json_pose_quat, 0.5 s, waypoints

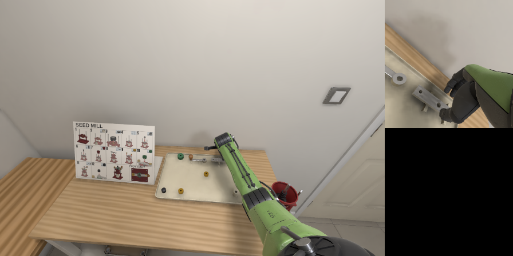R 591 -475 922, -12 -16 -98, 83 -56 -1, 33, tips 15 23 124, 24 72 125, 6 71 125, -10 40 65. Base. Camera 127 -40 1581, 71 -36 -61, -46 -89 0
{"arm": {"position": [0.591, -0.475, 0.922], "rotation": [0.045, 0.879, 0.467, -0.091], "gripper": 0.033, "thumb": [0.015, 0.023, 0.124], "index": [0.024, 0.072, 0.125], "middle": [0.006, 0.071, 0.125], "ring": [-0.010, 0.040, 0.065]}, "base": [0.000, 0.000, 0.000]}

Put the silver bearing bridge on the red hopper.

{"arm": {"position": [0.589, -0.478, 0.904], "rotation": [0.046, 0.879, 0.466, -0.090], "gripper": 0.036, "thumb": [0.015, 0.021, 0.125], "middle": [0.006, 0.073, 0.125], "ring": [-0.010, 0.040, 0.066]}}
